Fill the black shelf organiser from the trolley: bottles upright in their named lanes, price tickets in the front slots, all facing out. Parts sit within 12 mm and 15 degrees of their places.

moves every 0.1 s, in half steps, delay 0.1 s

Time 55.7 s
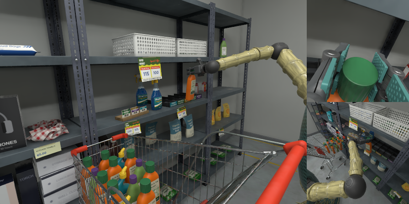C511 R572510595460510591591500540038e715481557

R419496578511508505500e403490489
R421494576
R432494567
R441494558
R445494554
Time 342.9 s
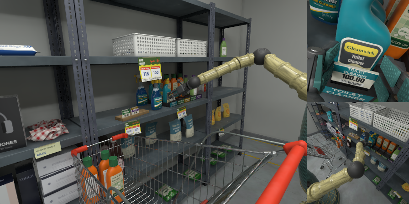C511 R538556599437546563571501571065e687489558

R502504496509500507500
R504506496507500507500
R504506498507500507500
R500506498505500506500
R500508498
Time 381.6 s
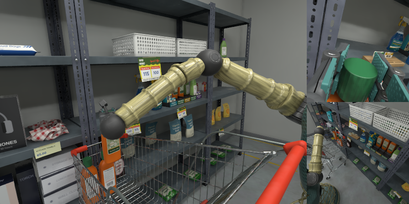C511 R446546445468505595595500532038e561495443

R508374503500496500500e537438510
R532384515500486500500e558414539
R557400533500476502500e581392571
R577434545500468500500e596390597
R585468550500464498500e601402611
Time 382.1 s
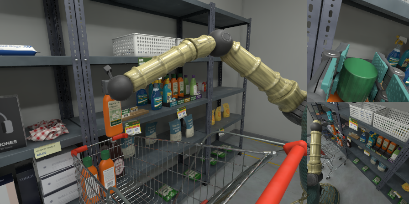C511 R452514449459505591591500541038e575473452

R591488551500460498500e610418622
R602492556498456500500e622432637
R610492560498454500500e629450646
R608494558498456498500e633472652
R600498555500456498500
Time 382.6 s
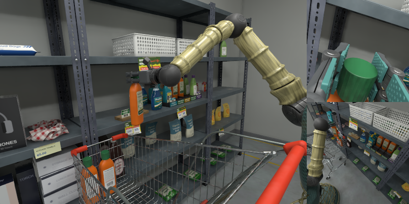C511 R476509462429504570570500571038e607451487

R591496551500460498500
R581496544500464498500
R559496530498474500500e583538609
R534498517498486500500e544542580
R511498507500494500500
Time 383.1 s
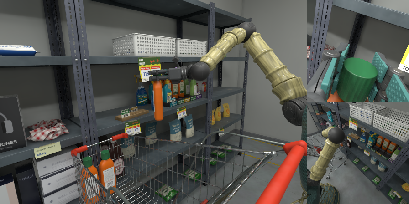C511 R503508476407505537537500593038e639455524

hold
R500496498
hold
hold
hold
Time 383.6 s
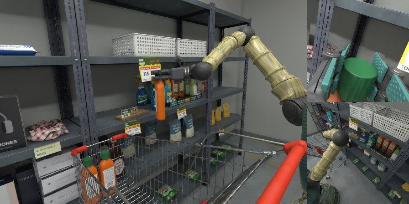C511 R504509477406505534534500594038e642459529

B500500496
B500500487
B500500475
R502496502 B500500464
R504496504 B500500454
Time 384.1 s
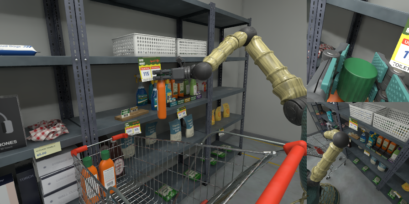C511 R506509482407505537537500593038e647459531

B500500445
B500500437
R502496500 B500500431
B500500427
B500500424
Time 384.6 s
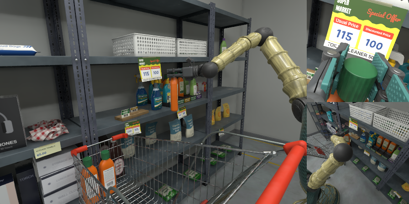C511 R532509523418505557557500582038e679459539

B500500423
R502496498 B500500424
B500500427
B500500431
R500498496 B500500436
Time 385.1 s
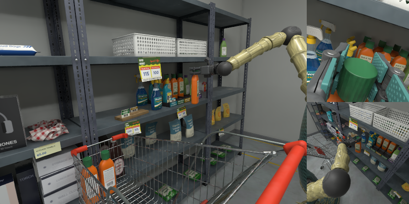C511 R577509565438505578578500562038e721459537

B500500443
B500500451
R498496496 B500500461
R496496496 B500500472
B500500483
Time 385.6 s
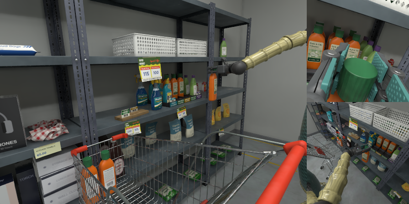C511 R614509585456505589590500545038e750459529

R494498497
hold
hold
hold
hold
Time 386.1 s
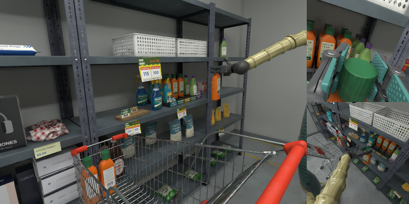C511 R619509587459505591591500541038e753459527

hold
R491498511e498518522
R480496526e494534541
R463498552500502500500e470526539
R446498569e443512530
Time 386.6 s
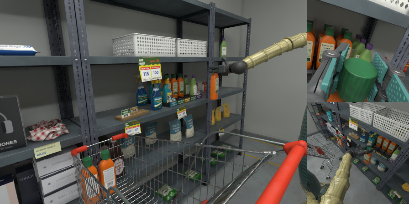C511 R617508590459505591591500541038e753462531

R429498575502502500500e422504524
R421500576500504500500
R419502578500504500500
R419502580500504500500
R419500578
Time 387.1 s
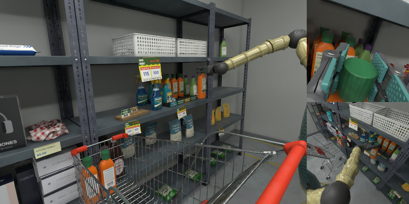C511 R596509614463505593593500537038e731464538

R417500576500502500500e403516513
R423498574e402510503
R426494567e412514504
R437492556e429522509
R447496549e438524508
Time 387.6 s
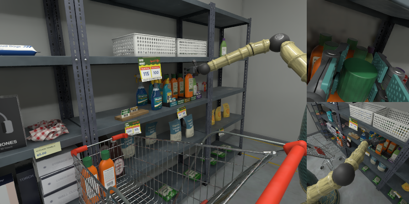C511 R576510634465506593593500536038e704469542

R450496547502498500500
R452494545
R461494534
R474494523
R487494509
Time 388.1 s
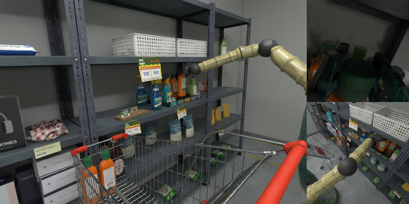C511 R562510648464505593593500536038e689476544

hold
hold
hold
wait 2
R502494498
hold
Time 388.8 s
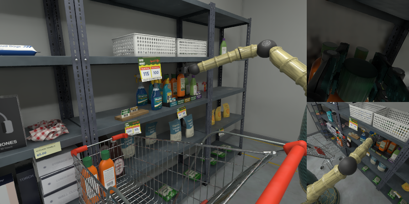C511 R561510649464505593593500536038e687477544

R502494496
hold
hold
hold
R500500498
R502506498
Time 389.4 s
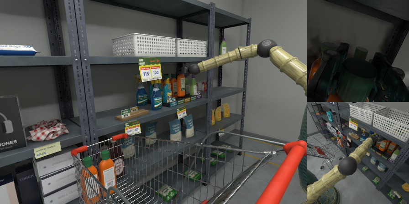C511 R561510649464505593593500536038e687477544

R502508498
R502508498
R500508496
R500508496
R500508498
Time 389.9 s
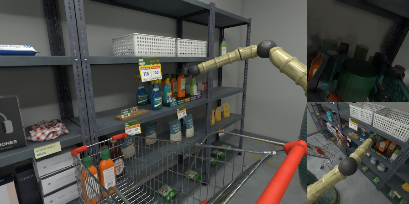C511 R561513649464505593593500536038e687478545

R502508498
R502508498
R500506498
R500506498
R500506498
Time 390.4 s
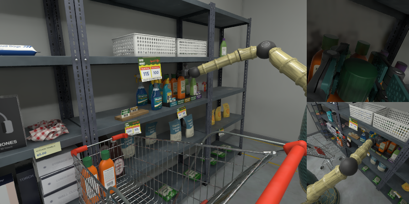C511 R561516649464505593593500536038e687479546

R502508498
R502506498
R500506498
R500506496
R500508496
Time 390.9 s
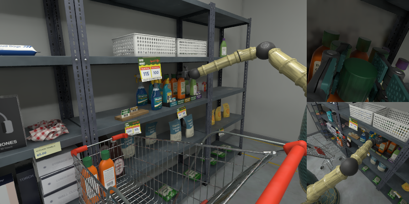C511 R561519649464505593593500536038e686480547

R500506498
R500504498
hold
hold
hold
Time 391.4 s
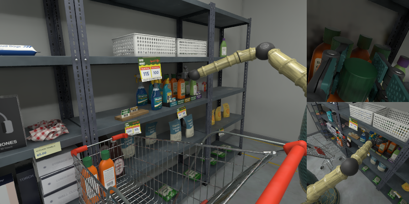C511 R561521649464505593593500536038e686481547

R500502498500500500518
hold
hold
hold
R502498496
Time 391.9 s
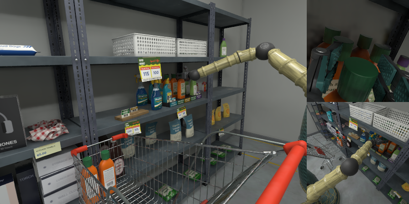C511 R561521648464505593593500536057e686481547

R506498483
R515498464
R530496439
R546496417498502500500
R564496411
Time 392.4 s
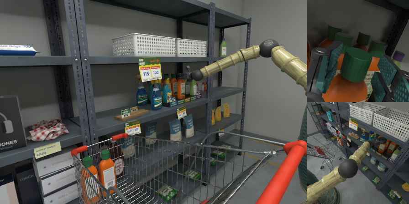C511 R567521638464505593593500536057e691477546

R576498412
R584500416498504498500
R586496417496510498500
R584488416490524497500e549456463
R584484416482536496500
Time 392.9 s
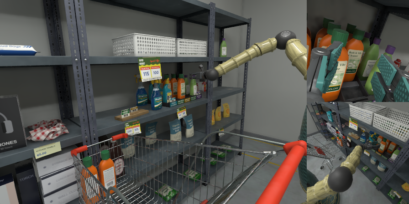C511 R589520614469508595595500531057e711465540

R584482416480542496500
R584484416480540496500
R580490418486528497500e532468461
R571494429492516499500e544480474
R553498451496510498500e534486481
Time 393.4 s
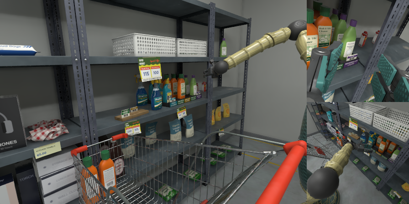C511 R611517591498523597600500502057e720454527

R531498469498506498500
R511500485498504500500
hold
R500500500
hold
